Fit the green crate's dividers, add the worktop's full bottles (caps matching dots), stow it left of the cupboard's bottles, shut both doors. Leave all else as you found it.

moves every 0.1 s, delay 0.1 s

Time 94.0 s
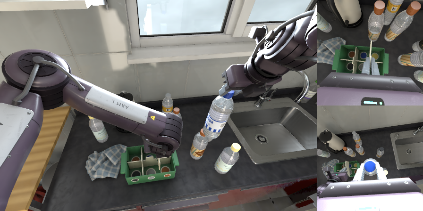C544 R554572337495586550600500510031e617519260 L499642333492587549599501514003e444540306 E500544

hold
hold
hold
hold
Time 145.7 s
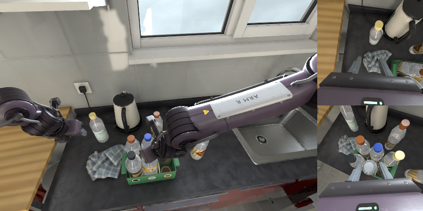C544 R495628323471586542582500557052e584535301 L416627336494591542599499516052e373548252 E500544

R546495517498514500508e530497485
R549500518497515499500e530499484
R549501517497515499508e527501484
R549500517498515499500
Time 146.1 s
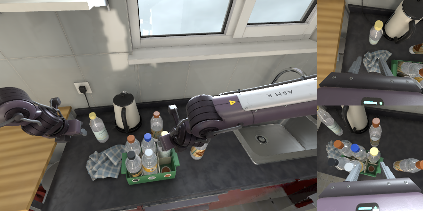C544 R514626331481588543592501538062e597534294 L415627336493591542599500516052e372548252 E500544

R548500516498514499500
R548501516497513499500
R549501517498512499500
R545502515499511499500e517502484
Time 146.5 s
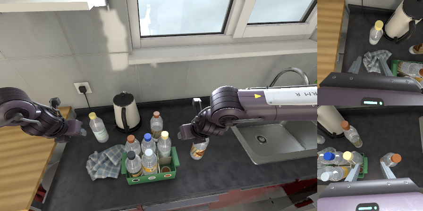C544 R536627339491590543598501518062e609537285 L415627336493591542599499516052e373548252 E500544

R538502513498509499500
R528500510499506499500
R518500505500504499500
R510499502500503500500
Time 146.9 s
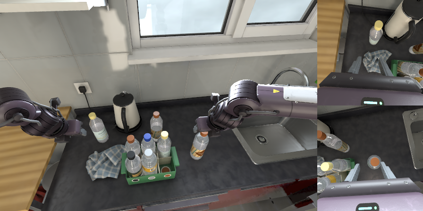C544 R551628344497591542600500506062e613538281 L415627336493591542599500516052e372548252 E500544

hold
hold
R500500499
hold
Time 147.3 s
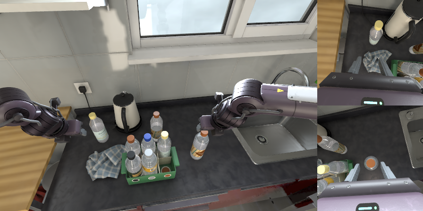C544 R552628345498591542600501504062e614538280 L415627336493591542599500516052e372548252 E500544

R500500499
R499500499
hold
hold
R501501500500500500492
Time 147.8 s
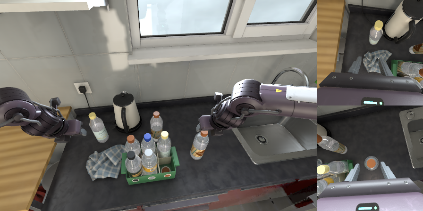C544 R552628345498591542600501504062e613538280 L415627336493591542599500516052e372548252 E500544

R502510503500500499500
R503520506500500499486
R503522505
R502519502
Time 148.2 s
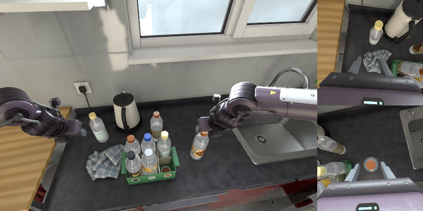C544 R553634347499591541600500504062e612541283 L415627337493591542599500516052e373548252 E500544

R501511499
hold
hold
R500499499500500500460
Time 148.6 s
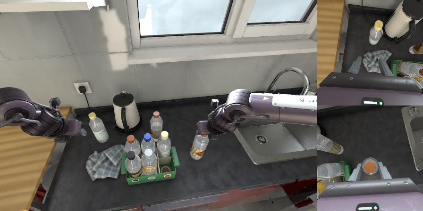C544 R553638347499591542600500504048e612542284 L415627336493591542599500516052e372548252 E500544

R500499500500500500460
R500499499500500500466
R501499499
hold
